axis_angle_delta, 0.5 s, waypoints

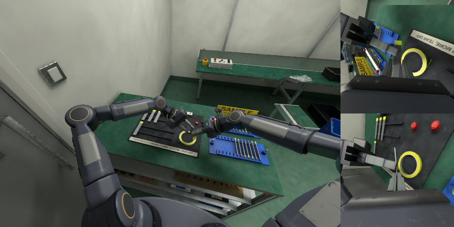R 473 -9 96, 0 74 -67, 32 -64 -70, 2. L 496 22 96, 0 -74 -67, -31 63 -71, 27. Base. Camera 53 20 635, 69 17 -70, 24 -97 0

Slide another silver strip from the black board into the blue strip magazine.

right position: -0.5 -11.9 -1.5; rotation: -0.90 -0.08 -0.42 27.3; gripper: 0.0
left position: 3.1 6.2 -0.4; rotation: 0.23 0.54 0.81 40.0
